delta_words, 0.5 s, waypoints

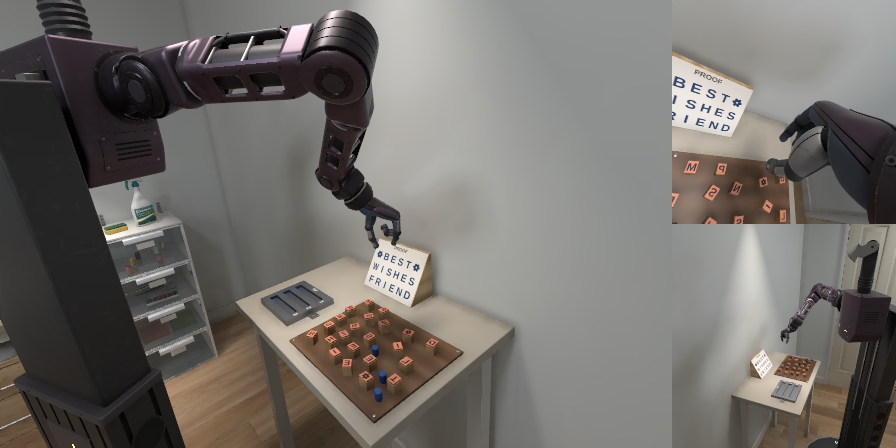R 78 281 706, -1 100 1, 99 0 17, 17, tips 13 19 104, 12 59 105, 5 37 63, -8 34 56, -18 33 50. Base. Camera 491, -4 30 95, 99 11 0

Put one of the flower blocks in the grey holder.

R right 23 down 105 near 65 tipnear 1 cw 41t500500500i499501500m500500500r500500500l500499499 B500500500
